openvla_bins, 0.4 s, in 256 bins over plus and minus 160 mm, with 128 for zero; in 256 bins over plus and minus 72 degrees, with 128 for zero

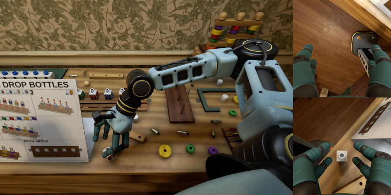R -127 146 416, -49 82 29, -64 -56 52, 46, tips 19 -31 131, 19 31 131, -19 31 131, -19 -31 131. L -488 219 173, 0 67 74, 86 -37 34, 112, tips 19 66 131, 19 -66 131, -19 -66 131, -19 66 131. Base. Head -30 48. Camera 517, 0 -67 -74

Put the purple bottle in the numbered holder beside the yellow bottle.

129 152 153 128 128 129 105 128 128 128 128 128 128 128 128 128 128 128 128 128 128 128 128 128 128 255 128 128 128 128 128 128 128 128 128 128 128 128 128 128 128 128 128
